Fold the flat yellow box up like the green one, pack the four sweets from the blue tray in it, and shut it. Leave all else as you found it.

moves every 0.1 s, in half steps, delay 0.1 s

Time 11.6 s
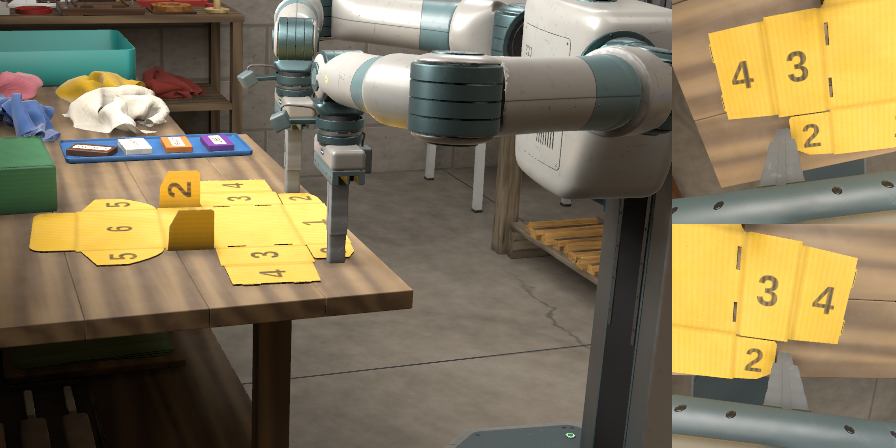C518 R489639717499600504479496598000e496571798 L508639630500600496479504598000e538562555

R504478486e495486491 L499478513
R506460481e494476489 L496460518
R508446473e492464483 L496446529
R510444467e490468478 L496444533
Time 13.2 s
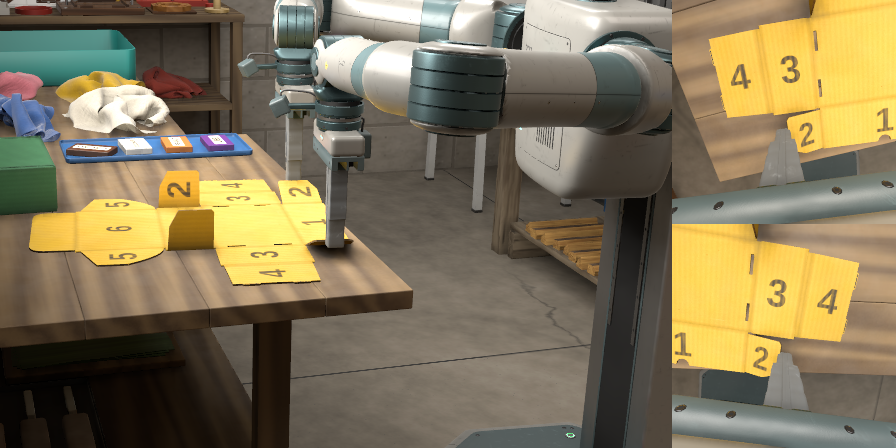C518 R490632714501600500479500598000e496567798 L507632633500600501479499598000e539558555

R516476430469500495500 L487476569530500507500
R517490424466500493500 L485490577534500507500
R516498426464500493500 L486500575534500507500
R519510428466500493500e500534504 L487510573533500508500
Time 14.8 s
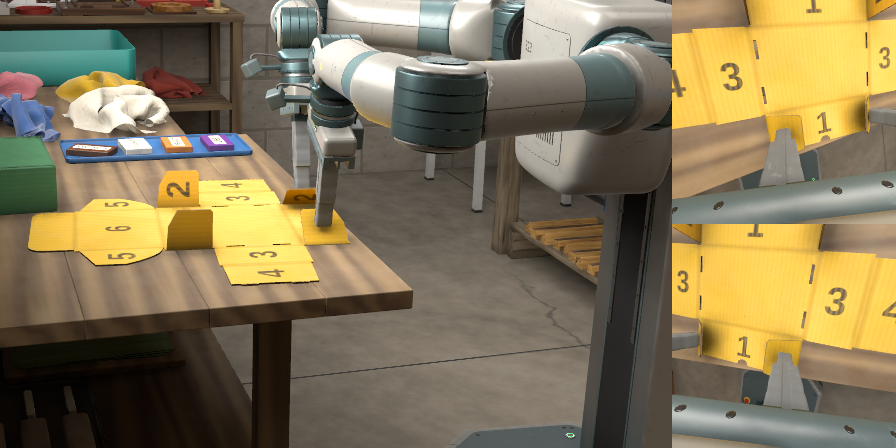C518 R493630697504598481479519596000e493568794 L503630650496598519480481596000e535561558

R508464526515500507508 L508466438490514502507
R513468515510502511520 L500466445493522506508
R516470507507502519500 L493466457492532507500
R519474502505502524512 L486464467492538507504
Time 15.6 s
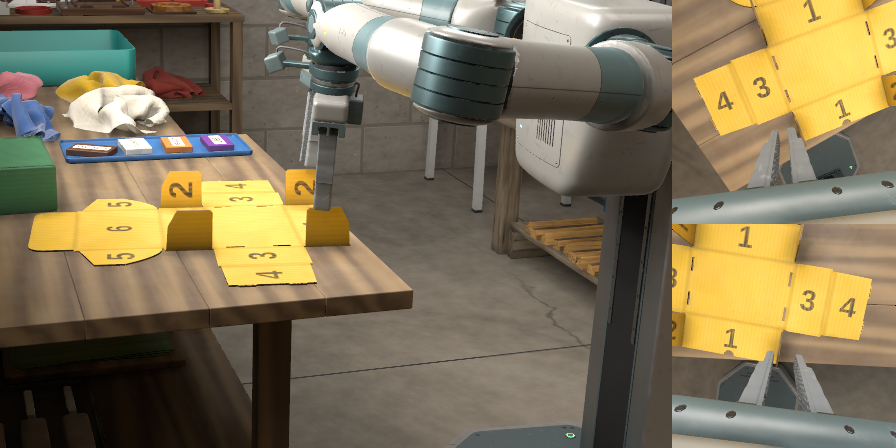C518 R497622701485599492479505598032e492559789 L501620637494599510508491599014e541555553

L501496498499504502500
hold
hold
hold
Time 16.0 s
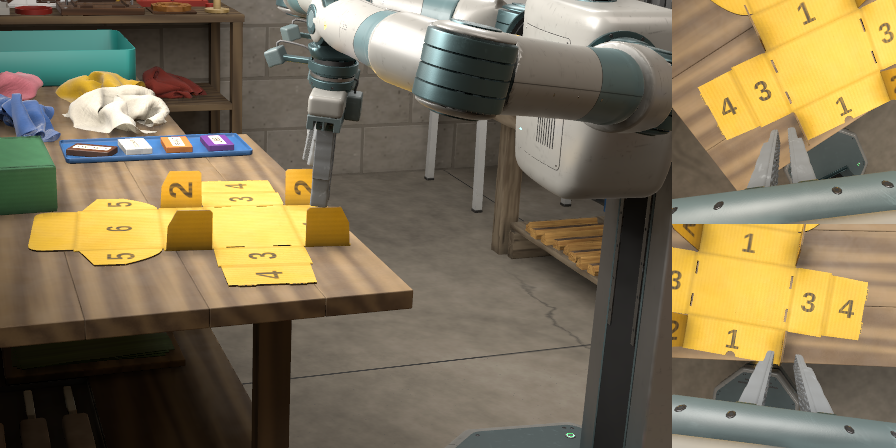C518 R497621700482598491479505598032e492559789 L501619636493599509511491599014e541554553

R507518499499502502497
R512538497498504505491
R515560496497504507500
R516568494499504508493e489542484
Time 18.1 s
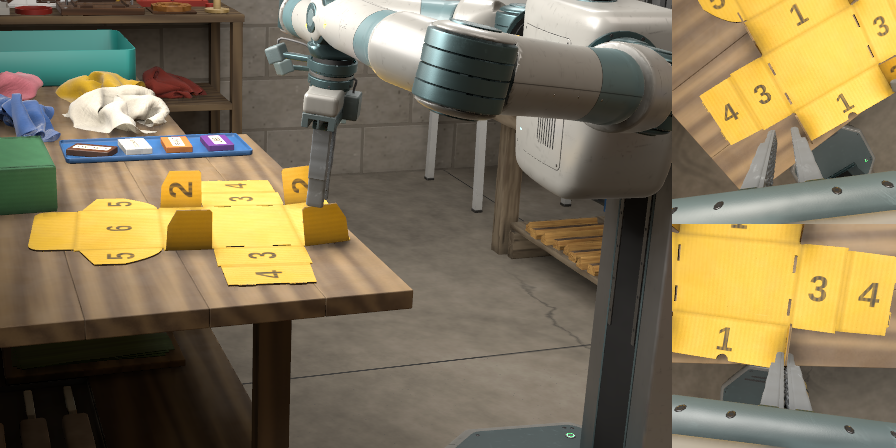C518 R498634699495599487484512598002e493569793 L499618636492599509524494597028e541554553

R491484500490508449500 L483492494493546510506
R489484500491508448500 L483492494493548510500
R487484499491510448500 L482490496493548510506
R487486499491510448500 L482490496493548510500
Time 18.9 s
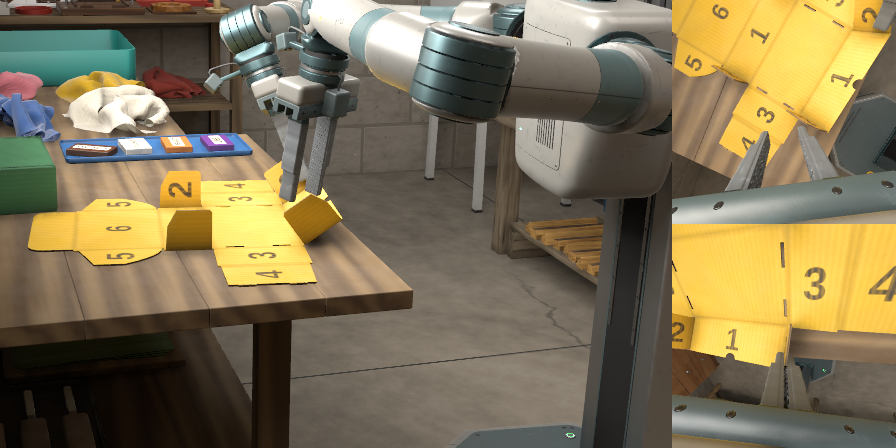C518 R494628699545585474504527596002e494578795 L493616635485599507569505572051e541555554

R483494499496516450500 L477490507490546508506e487492514
R484496497498516451500 L476490514487546510500
R484496497499516449500 L474490519485546509506
R484498497501518450500 L473492521485546509500
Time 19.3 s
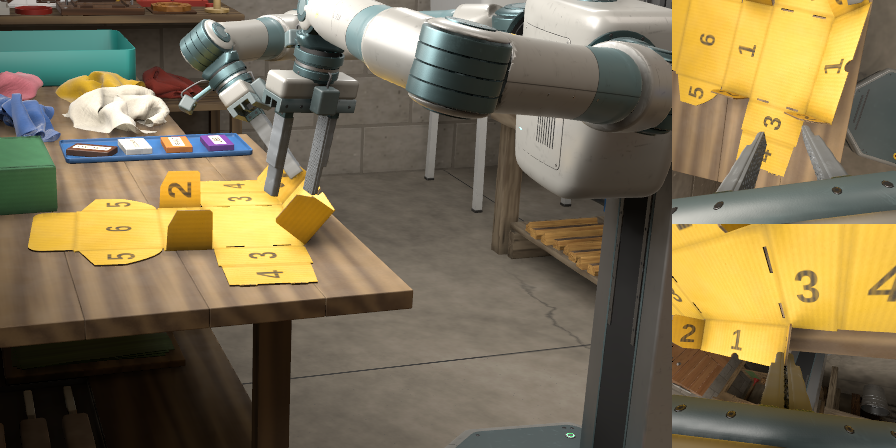C518 R491626699564570467520527594002e493583792 L490615636482598506584513552063e538554556

R484500497502516451500 L472492523485546509505
R484502497504514451500 L474494523486544507500
R483502494508508453500 L477498522484536506500
R483504494510504454500e483530440 L478506519485528504500
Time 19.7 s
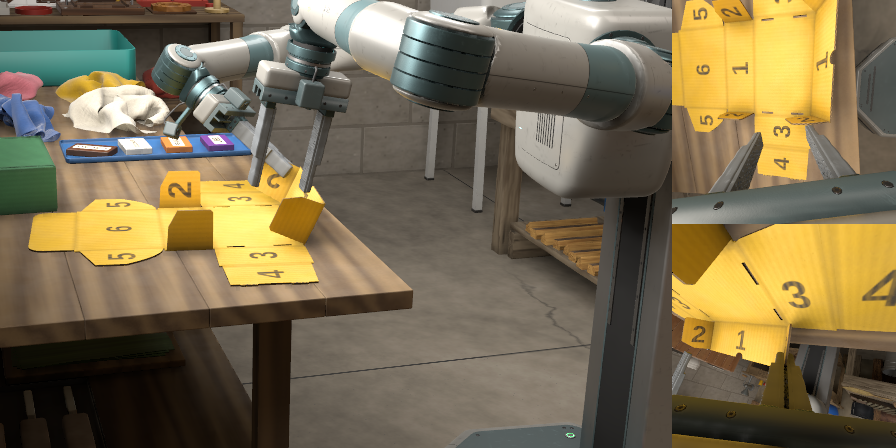C518 R487625699577551461534519592002e492589787 L485614639479598503594519529068e534553561

R487506494508502462500 L485514515486518502500
R494506495507502475500 L491518511488510501500
L497522507491502500503
L500524504
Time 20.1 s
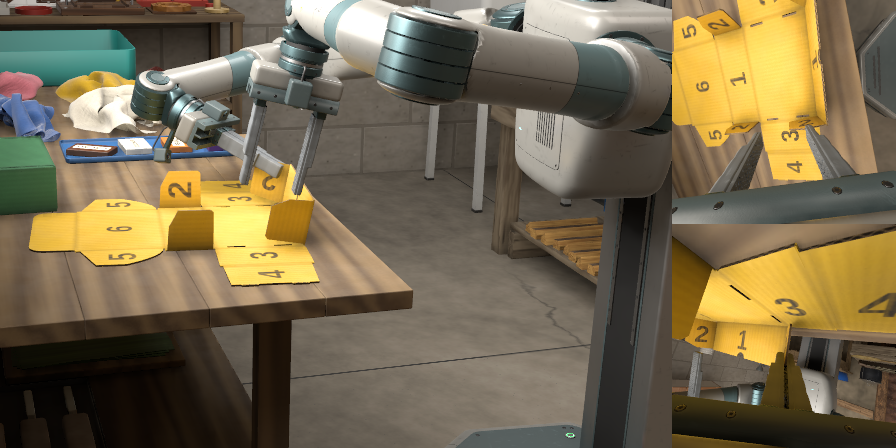C518 R485625698585536462538509592002e490592781 L482616642478597497596522518068e530553566

R505506498503500499518 L501522503
R505504498 L500516500
R500502496499496502517 L498514499
R489496491495490506500 L492516499
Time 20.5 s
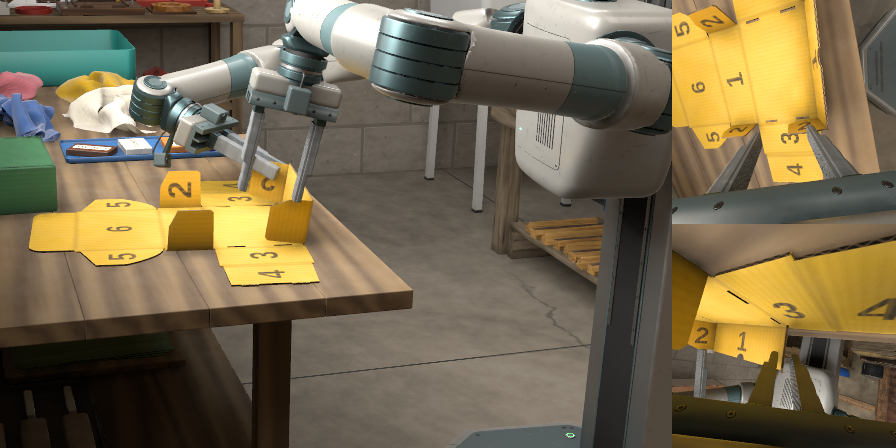C518 R485626698586535462538508592024e490592780 L482619642478597496596522518071e529554567

R475496482490484513505 L486518496
R465496476487478518500 L485520495
R460494471488474521500 L486518496
R461492469493472525500
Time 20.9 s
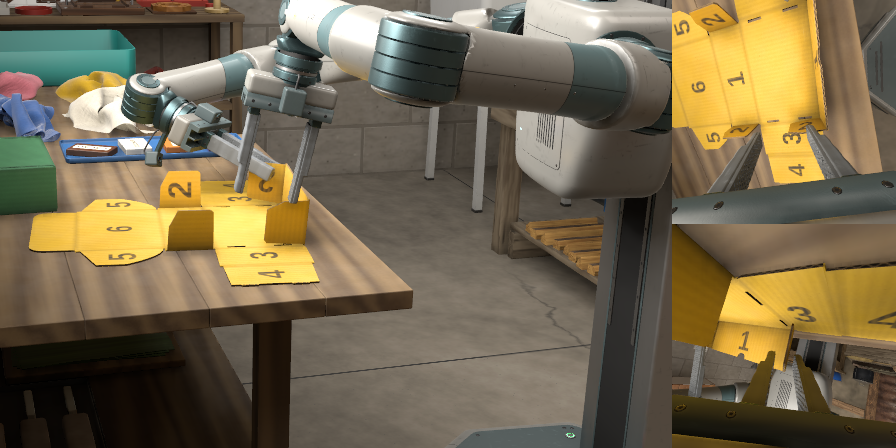C518 R481625696586539467529515594029e487591771 L480619642479598496596521518070e529554567

R465488471498472528500e476454406
R466482474503474532500e479434416
R462470483508476536500e484418429
R456460491509478539500e488406440
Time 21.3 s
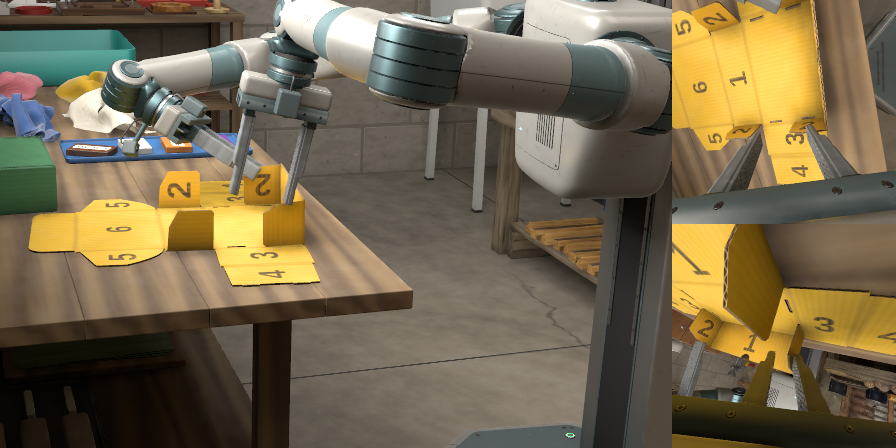C518 R475624691584551479512519597029e484582758 L479620642479598496596522518070e529554567

R460460497509482535500
R474472499
R488486501503494512500
R497494501
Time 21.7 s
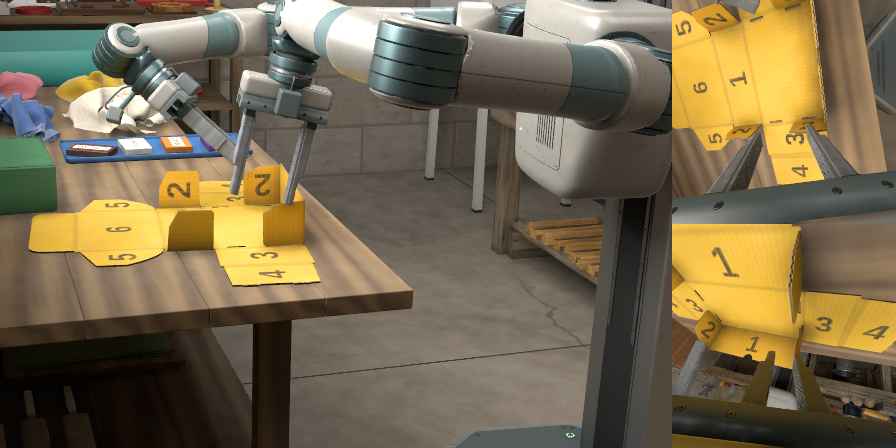C518 R469618690575565489500516599029e483572753 L479620642479598496596522518070e529555567

hold
hold
hold
R482500496500498509500
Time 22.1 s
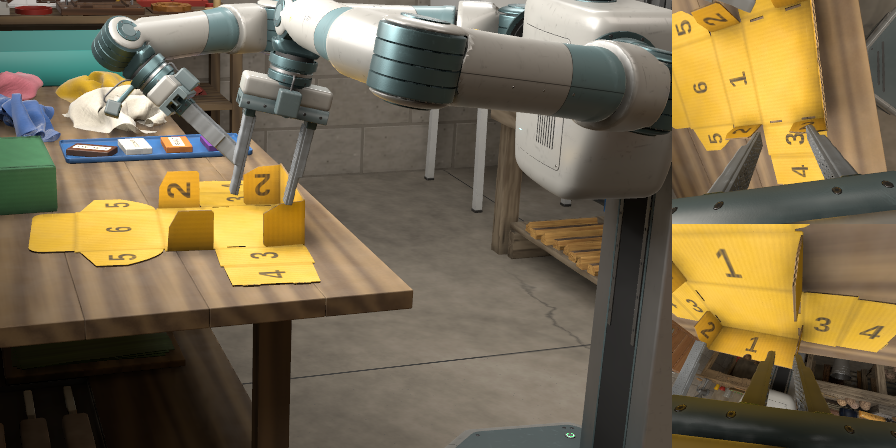C518 R469618690574566490500516599029e483571753 L479620642479598496596522518070e529555567

R460502495503494519500
R434502490504490530500e499464434
R415504488507488538500
R403504487507486543500
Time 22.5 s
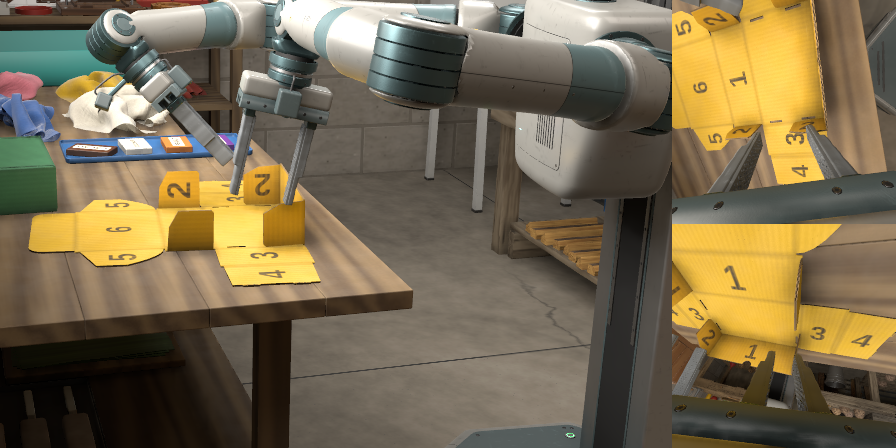C518 R460619689566575494494514599029e483567746 L479620642479598496596522518070e529554567

R398504487508484545500
R402508489508484545500
R410514490507486543500
R429532492506490536500
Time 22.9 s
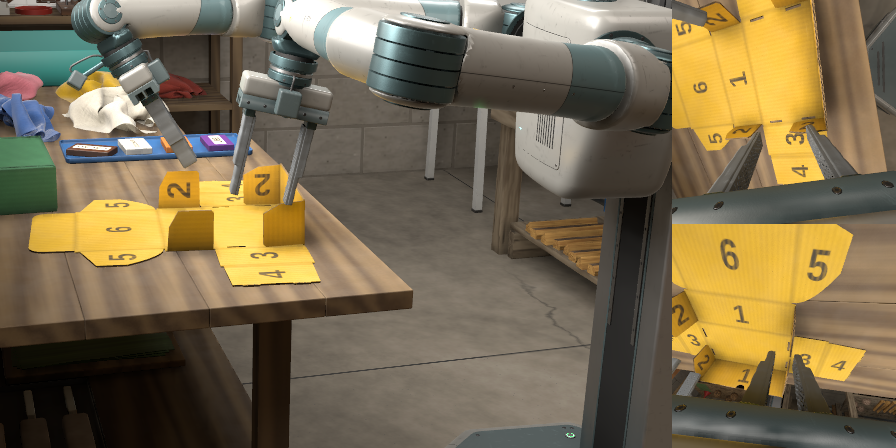C518 R445620687547588501483507598029e484562733 L479620642479598496596522518070e529554567

R452552494505492524492
R477566498502496514500
R496572500501496507490e499532502
R507564503
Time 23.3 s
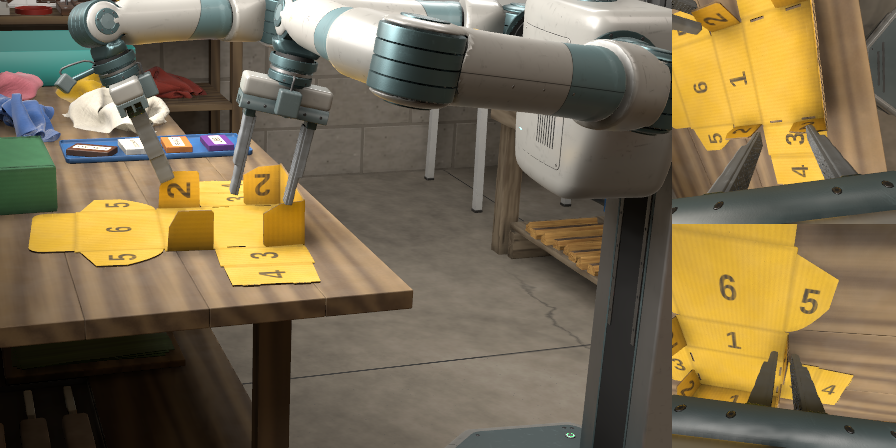C518 R438629687538592505480503598014e484565731 L479620642479598496596522518070e529554567

R510552502499500502500
R510532502
R505518502
hold
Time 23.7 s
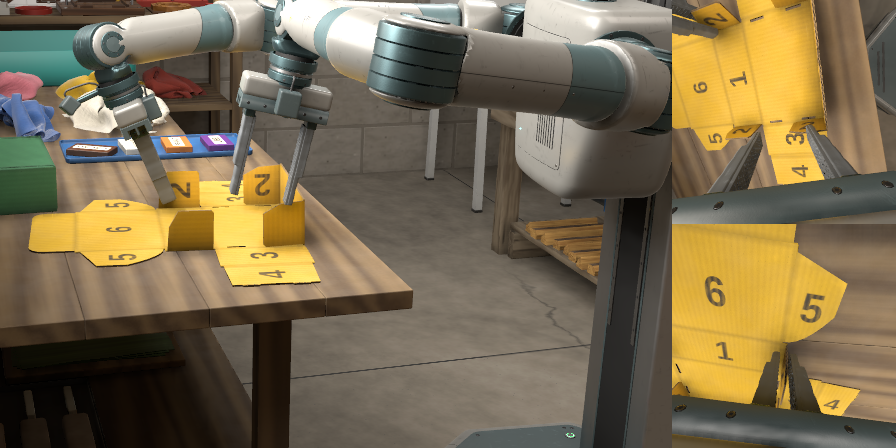C518 R439636687537593505479504598014e484568734 L479620642479598496596522518070e529554567

hold
hold
R502498501500500500486
hold
hold
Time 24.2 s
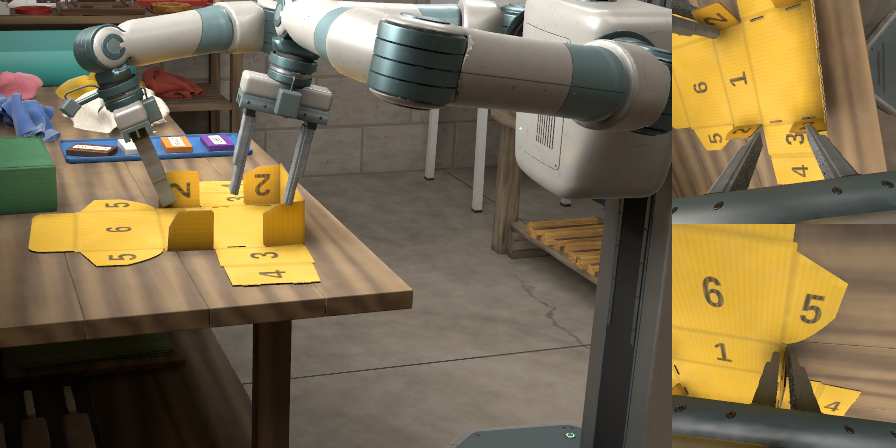C518 R439636687537593504479504598002e484568733 L479620642479598496596522518070e529554567

hold
R504496502499500506500 L502514501501500503500
R505490502496500518500 L502514501504502502500
R507486503493500530500 L502514501507502503503
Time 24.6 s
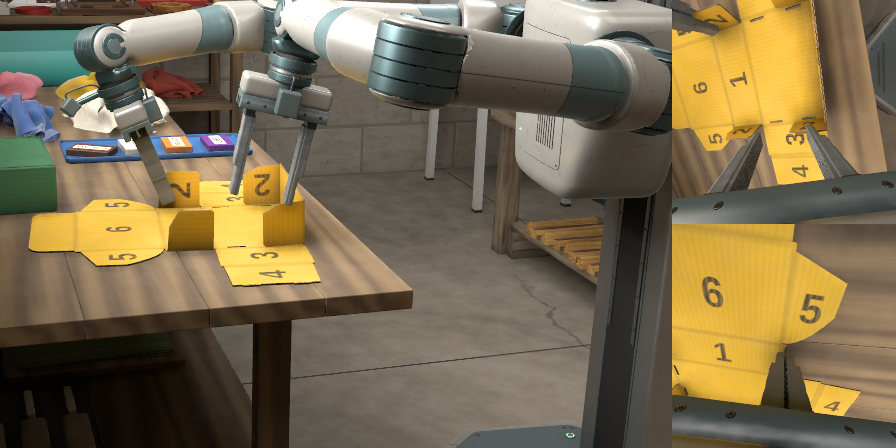C518 R439636687535594504479503598002e483567736 L479620642478598497596522518070e529555567

R510482502491500540500 L503512499509502504500
R512480503488500545500 L503514499509502504503
R514480502488500547500e511454612 L503514499511502505500e514518478
R514480502487500549500 L503514499511502505500e513518480
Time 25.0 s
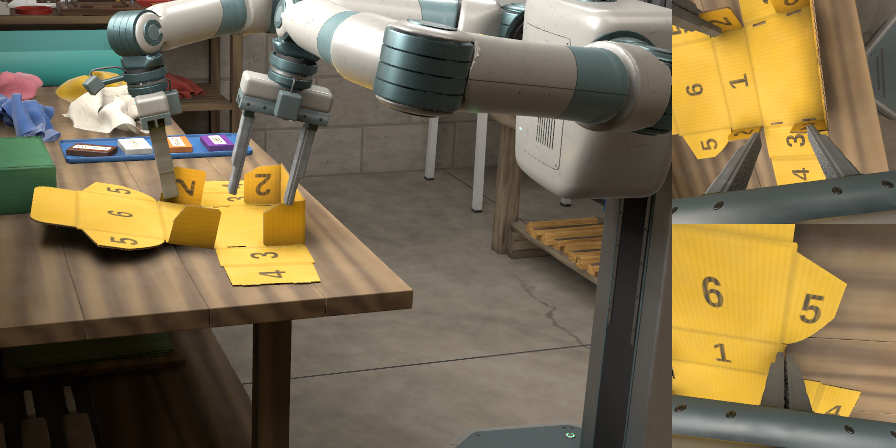C518 R441633687512599500479502598002e484560755 L479620642478597503596522518073e531556564

R516480503487498549500 L503514499511502505500e518516475
R519480502489498550500 L501514498511502505504e518518475
R521482503489498550500 L501514498511502505500e517520477
R521482503489498550500 L503514499511502505503e513528480
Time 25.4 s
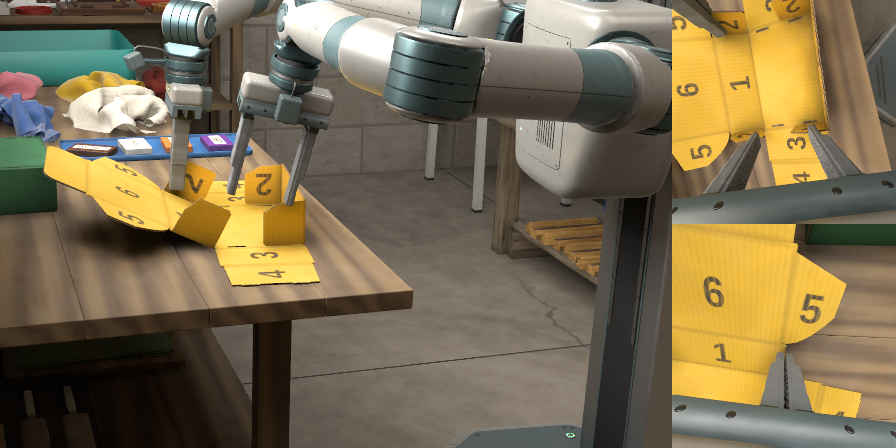C518 R443630688485599495478502598002e487553769 L479620642476597509596522519076e534558560

R523484504489498550500 L503514499511502505500e517526477
R523486504489498550500 L503514499512502503503
R525488503489498550500 L503514499512502503500
R525490503487498549500 L503514499512502503503
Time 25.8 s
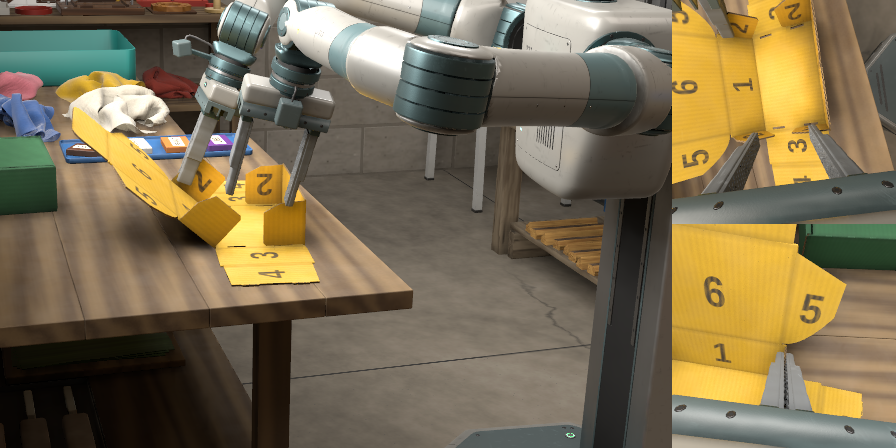C518 R446627689458590489478502597002e490551778 L479619641475595516596522520079e537560556

R525492503489498550500 L503514499509502504500
R527494503489498548500 L503514499509502504503
R527496503489498548500 L503514499511502505500
R527498503489498548500 L503516499512502503500
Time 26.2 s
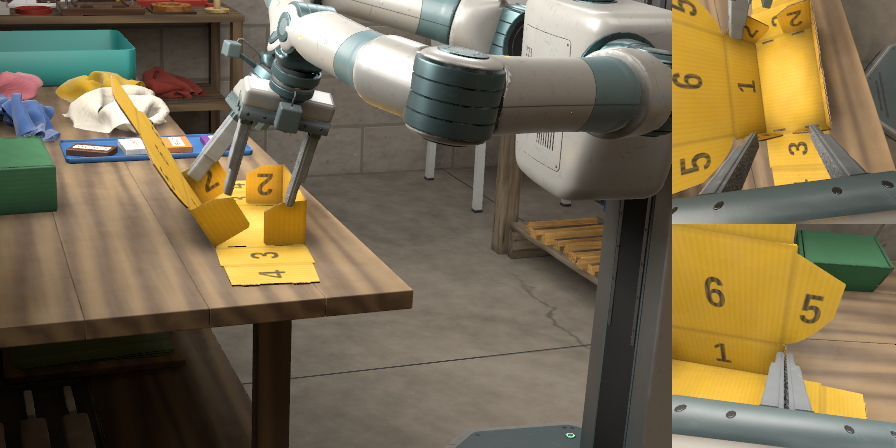C518 R449626689435574483477501597002e491554783 L478619641474594523596521520082e539563553

R524502504489498548500 L503520499509502495500
R524502504490500546500e488558492 L503526499507502485500
R519504502493500534500e489546491 L500530500504500476500
Re492522490 L502530501503500473500
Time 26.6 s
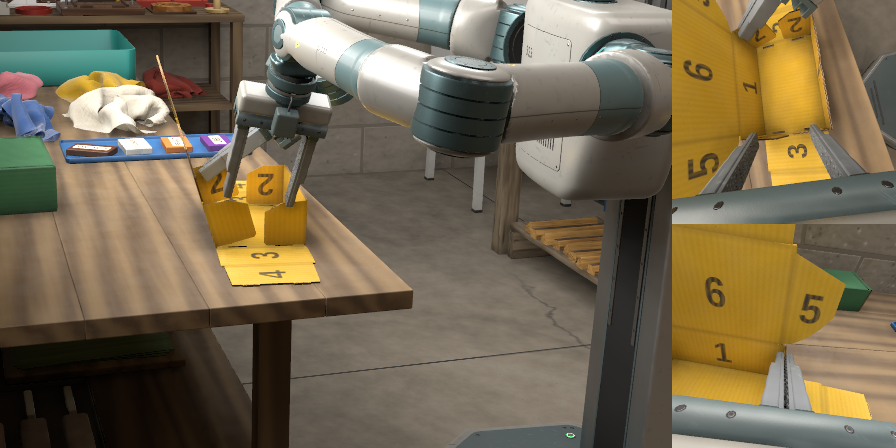C518 R453625690418554479476501597002e489563782 L478620641480594528597514521081e540565553

L502528501503500479500
hold
hold
hold
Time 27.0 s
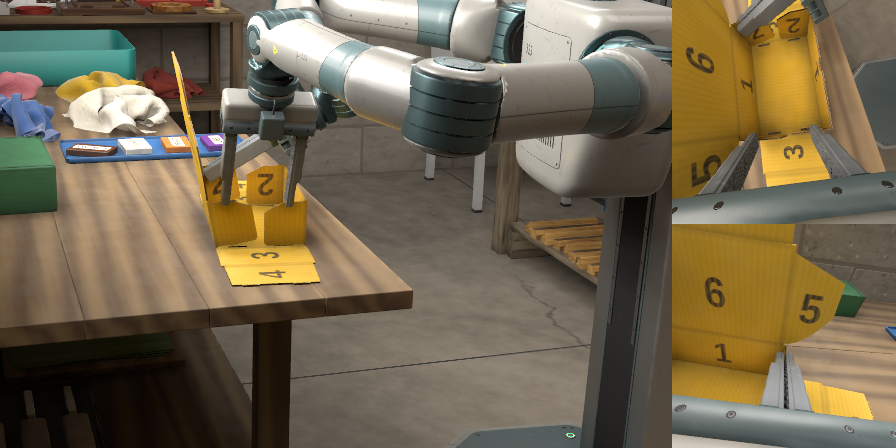C518 R454625690416550479476501597002e489563781 L478621641488595530598505521082e538565554

hold
R501504498501498498516 L504522500499500497500
R501502498502498496517 L504522500500500496496
R506494501504500491500 L506524501499500493500
R509478504505504485500 L508524501499500493496
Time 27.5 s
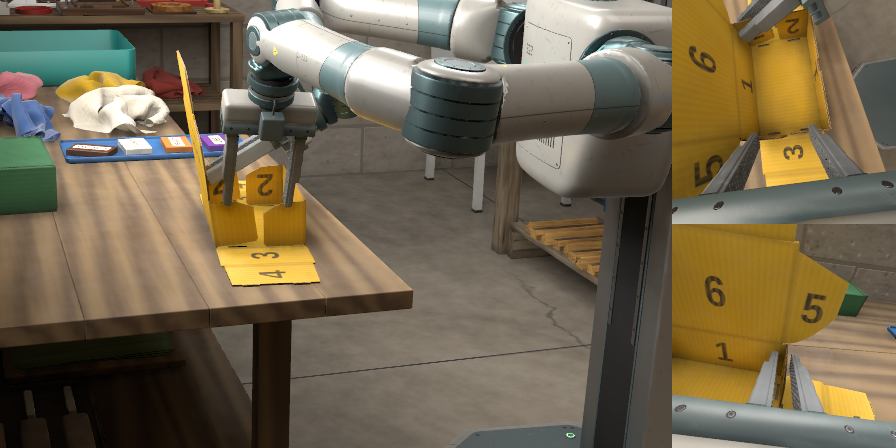C518 R454625690417552479476501597019e489563781 L478621641489595531598505520078e538566554

R517466506506506476500 L509524500500500491500
R523456508508506468496 L509524500500498491496
R526454516510504463500 L511524500500498491500
R525456527510502458494
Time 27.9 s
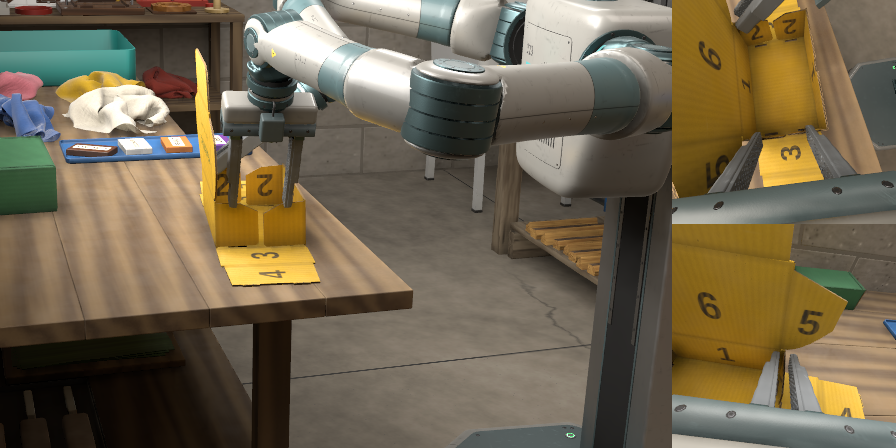C518 R457620691425564484479500598015e490554782 L479622641491595531598502520069e538566555

R522466545512500455500e534438552
R517478565510500454500e540452566 L506522501
R513490583511500452500
R509500596509500451491
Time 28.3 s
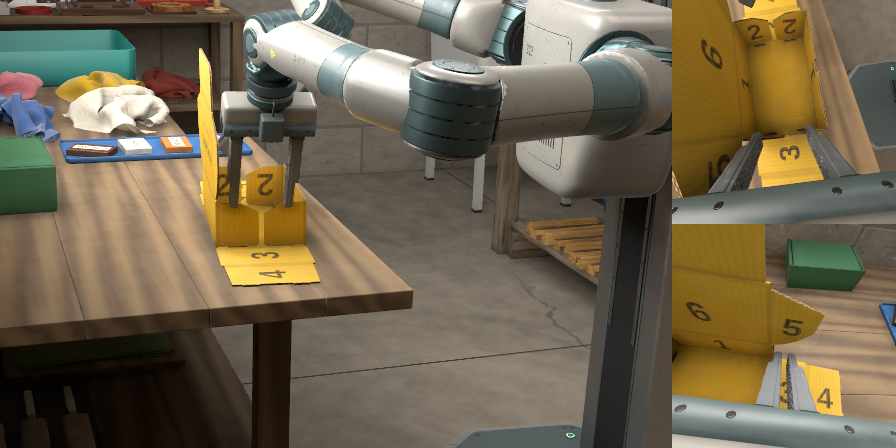C518 R460616700442581488479500598009e496546791 L479622641492595531598502520069e538566555

R506512604509500451500
R502522608509500451500
R499534609511500452500
R498542607512500453500e523520546
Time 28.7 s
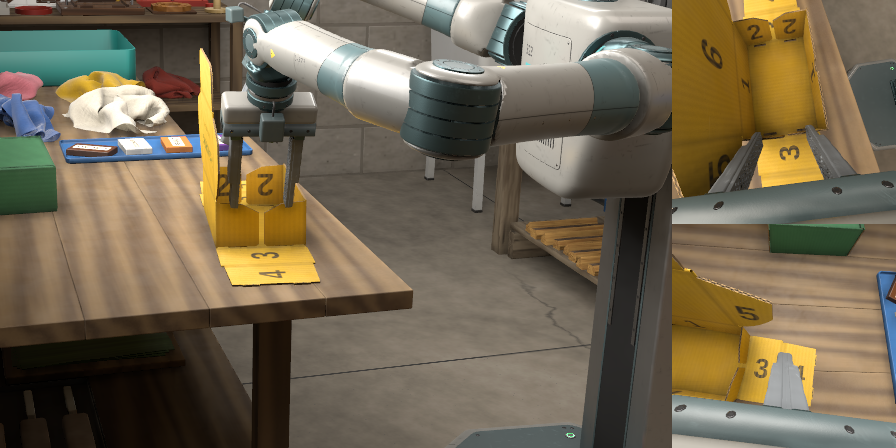C518 R460618716466594492479500598000e503547804 L479622641492595531598501520069e538566555

R498550598514502454500
R498554587513502456500
R499554572514502460500
R499548556513500466500
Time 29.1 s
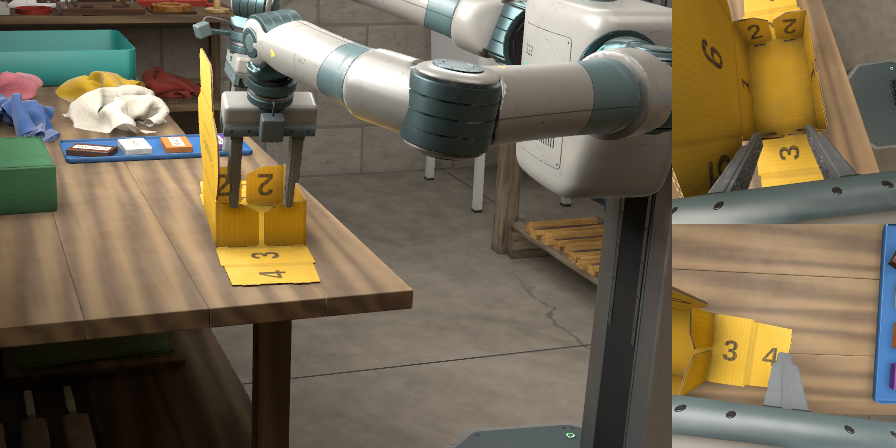C518 R460626731489599499479499598000e504551808 L479622642492595531598501520069e538566555

R501534536510500478500
hold
hold
hold
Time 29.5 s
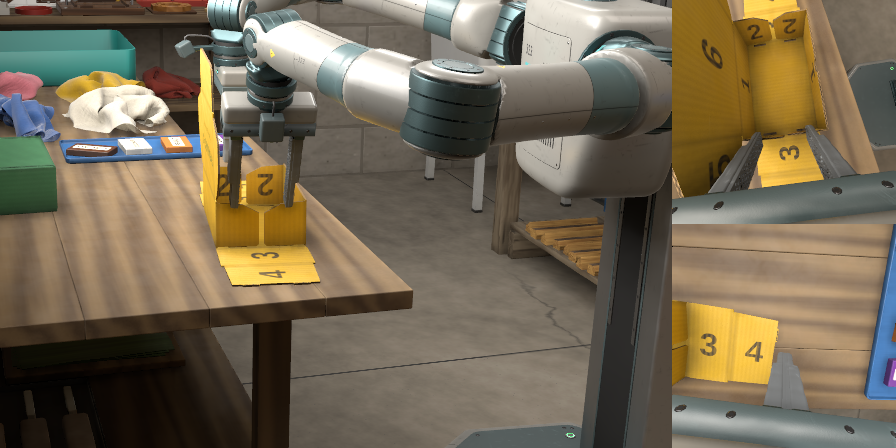C518 R460631735499600503479497598000e503553807 L479622642492595531598501520069e538566555

hold
hold
hold
R498500499
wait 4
